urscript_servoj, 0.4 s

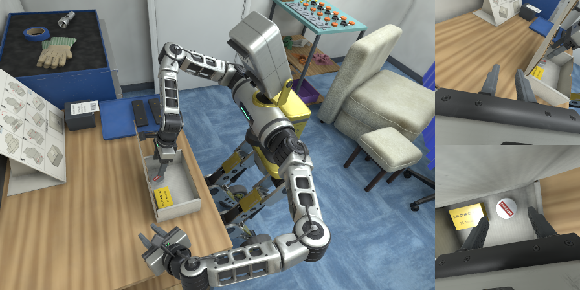R joints 113 11 -111 98 -85 69 -96, 449 9 90, 26 1 -97, 1 -100 0, 72. L joints 106 69 -112 78 -20 59 -79, 534 306 178, 37 -82 -44, -91 -42 3, 30. Torso joints 296. Base. Camera 535 647 902, -31 -61 -73, -93 35 10
servoj([1.9643, 0.1880, -1.9418, 1.7035, -1.4771, 1.2073, -1.6745]) # right
rq_move(88) # right
servoj([1.8525, 1.2063, -1.9587, 1.3616, -0.3507, 1.0336, -1.3706]) # left
rq_move(186) # left
set_torso([0.296])
set_base([0.000, 0.000, 0.0000])

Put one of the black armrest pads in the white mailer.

servoj([2.0412, 0.3510, -1.9584, 1.7952, -1.4038, 1.2593, -1.5376]) # right
servoj([1.8516, 1.2059, -1.9589, 1.3616, -0.3509, 1.0328, -1.3711]) # left
rq_move(185) # left
set_base([0.000, 0.000, -0.0001])
